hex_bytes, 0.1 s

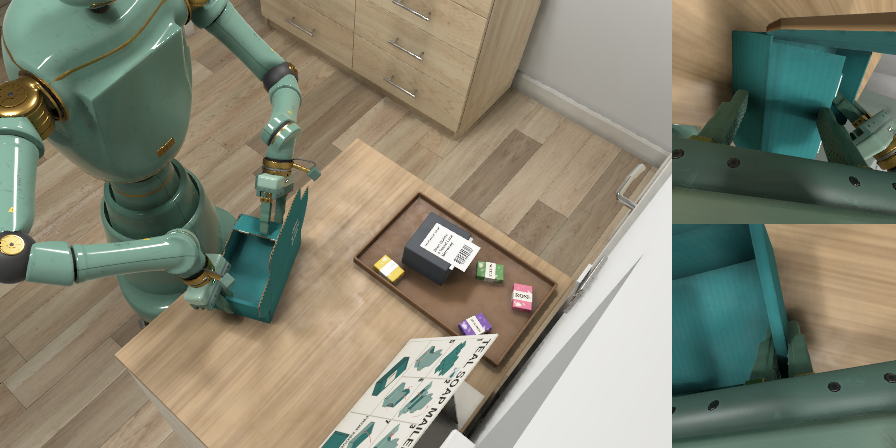R -207 1227 589, 39 91 -11, -28 0 -96, 9. L -125 1183 772, -11 75 -66, -30 -65 -70, 73. Base. Camera 2061, 2 84 55, 100 -2 0

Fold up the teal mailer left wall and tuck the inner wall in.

800800800800800800FEE7F37DF83F86E7FE806667800800800
